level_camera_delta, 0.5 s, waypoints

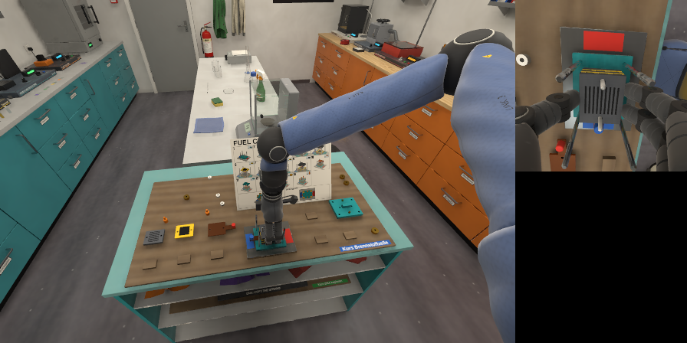R 42 673 434, 0 100 -2, 15 -2 -99, 51, tips 0 -37 176, 15 37 178, -15 37 178. Base. Head -4 42. Camera 756, 0 67 74, 100 0 0

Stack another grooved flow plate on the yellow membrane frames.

R500504499500500500504t500497500i500503500m500503500 B500500500 E499500
